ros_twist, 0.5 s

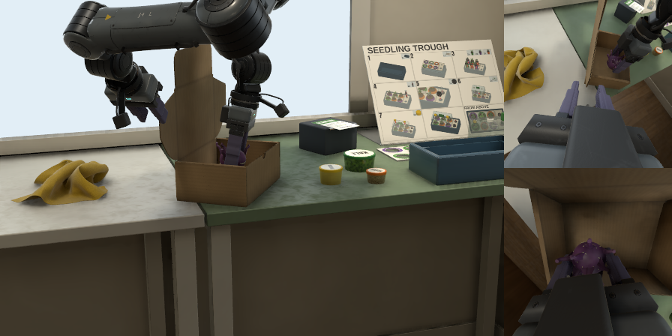R 304 31 84, 18 11 -98, 16 -98 -8, 62. L 416 204 215, -2 -76 -64, -100 2 0, 34. Base. Camera -260 1592 521, 31 -91 -27, -95 -31 -2

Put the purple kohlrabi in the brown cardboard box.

right_twist: {linear: {x: 0.004, y: 0.023, z: -0.109}, angular: {x: -0.01, y: -0.01, z: 0.00}}
right_gripper: {position: 0.082}
left_twist: {linear: {x: 0.000, y: 0.000, z: 0.000}, angular: {x: 0.00, y: 0.00, z: 0.00}}
left_gripper: {position: 0.034}
cmd_vel: {linear: {x: 0.000, y: 0.000}, angular: {z: 0.000}}
